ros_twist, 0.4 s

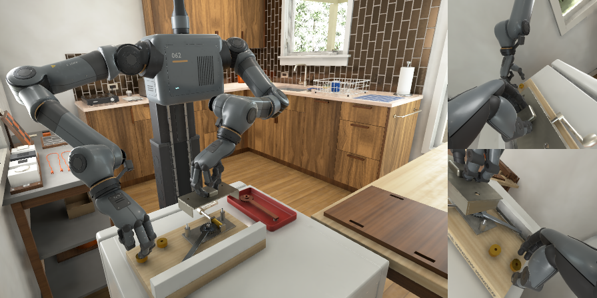R 500 -387 72, 1 1 -100, 96 29 1, 37, tips 16 20 124, 26 73 124, 6 73 125, -13 40 67. L 484 -182 143, 1 -3 -100, -6 100 -3, 24, tips 17 -24 123, 25 -65 125, 6 -65 124, -14 -43 57. Camera 1046 -506 482, -78 53 -33, 57 82 -4

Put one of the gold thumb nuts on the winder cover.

right_twist: {linear: {x: 0.000, y: 0.000, z: 0.000}, angular: {x: 0.00, y: 0.00, z: 0.00}}
right_gripper: {position: 0.036}
right_thumb: {thumb_x: 0.000, thumb_y: 0.000, thumb_z: 0.000}
right_index: {index_x: 0.000, index_y: 0.000, index_z: 0.000}
right_middle: {middle_x: 0.000, middle_y: 0.000, middle_z: 0.000}
right_ring: {ring_x: 0.000, ring_y: 0.000, ring_z: 0.000}
left_twist: {linear: {x: 0.046, y: -0.046, z: -0.053}, angular: {x: 0.08, y: 0.04, z: -0.08}}
left_gripper: {position: 0.009}
left_thumb: {thumb_x: 0.000, thumb_y: 0.000, thumb_z: 0.000}
left_index: {index_x: 0.000, index_y: 0.000, index_z: 0.000}
left_middle: {middle_x: 0.000, middle_y: 0.000, middle_z: 0.000}
left_ring: {ring_x: 0.000, ring_y: 0.000, ring_z: 0.000}
